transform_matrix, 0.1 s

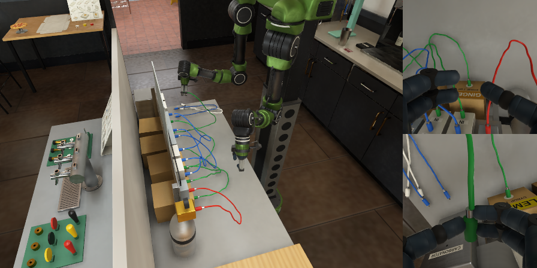R 399 -327 282, 8 -3 -100, 32 95 0, 7, tips 0 -13 127, 12 11 129, -12 13 130. L 310 417 351, 0 -18 -98, 20 96 -18, 23, tips 0 20 130, 12 -19 130, -12 -19 131. Base. Camera 657 1143 1229, -18 -73 -66, -97 26 -2
right matrix: -0.943 0.322 0.080 0.399 0.320 0.947 -0.032 -0.327 -0.086 -0.005 -0.996 0.282; gripper: 0.007; thumb: 0.000 -0.013 0.127; index: 0.012 0.011 0.129; middle: -0.012 0.013 0.130
left matrix: -0.980 0.199 -0.003 0.310 0.197 0.964 -0.180 0.417 -0.033 -0.177 -0.984 0.351; gripper: 0.023; thumb: 0.000 0.020 0.130; index: 0.012 -0.019 0.130; middle: -0.012 -0.019 0.131
base: 0.000 0.000 0.000

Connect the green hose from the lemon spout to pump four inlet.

right matrix: -0.983 0.167 0.079 0.434 0.166 0.986 -0.011 -0.277 -0.080 0.002 -0.997 0.273; gripper: 0.000; thumb: 0.000 0.003 0.115; index: 0.012 -0.002 0.122; middle: -0.012 -0.002 0.121
left matrix: -0.980 0.200 -0.003 0.310 0.197 0.964 -0.181 0.417 -0.033 -0.178 -0.983 0.351; gripper: 0.022; thumb: 0.000 0.021 0.130; index: 0.012 -0.020 0.130; middle: -0.012 -0.019 0.130
